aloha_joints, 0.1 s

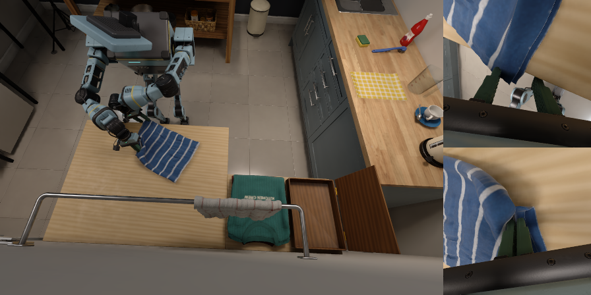R joints 108 13 -67 68 70 -77 52, 671 -20 24, 26 33 -91, 0 -94 -34, 2. L joints 130 -9 -106 80 96 -103 82, 453 -25 3, 4 49 -87, -8 -87 -49, 50. Torso joints 320. Base. Camera 1165 403 1131, -41 5 -91, 3 100 4
[2.266, -0.166, -1.856, 1.401, 1.682, -1.801, 1.435, 0.46, 1.883, 0.233, -1.168, 1.196, 1.214, -1.348, 0.915, 0.02, 0.320, 0.000, 0.000, 0.000]

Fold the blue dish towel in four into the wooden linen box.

[2.265, -0.165, -1.856, 1.399, 1.681, -1.802, 1.432, 0.40, 1.884, 0.231, -1.170, 1.194, 1.213, -1.349, 0.914, 0.00, 0.320, 0.000, 0.000, 0.000]
